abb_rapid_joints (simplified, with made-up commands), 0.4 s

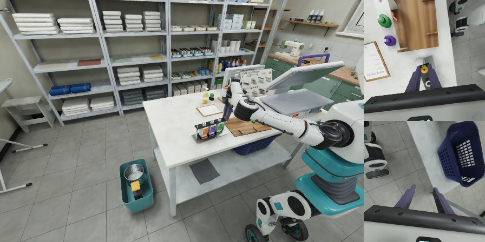R joints -43 18 23 130 -145 71 -72, 258 -360 728, 36 7 -93, 86 -40 30, 60. L joints 104 56 -103 81 -82 90 -63, 517 381 984, 0 0 -100, -100 -4 0, 23. Torso joints 377. Base. Camera -244 915 1610, 76 -21 -61, -25 -97 3
T_ROB_R: MoveAbsJ [-42.9,18.5,22.7,130.0,-145.3,71.1,-72.2], v10, fine, tool0;
T_ROB_R: g_MoveTo 59.8;
T_ROB_L: MoveAbsJ [103.8,55.8,-103.1,81.1,-82.2,89.6,-63.4], v10, fine, tool0;
T_ROB_L: g_MoveTo 22.9;
Set_torso [377.0];
Set_base [0.0,0.0,0.0];

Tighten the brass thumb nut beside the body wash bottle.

T_ROB_L: MoveAbsJ [103.1,56.0,-102.0,81.1,-82.7,90.0,-111.3], v20, fine, tool0;
T_ROB_L: g_MoveTo 21.3;
Set_base [0.1,0.0,0.0];
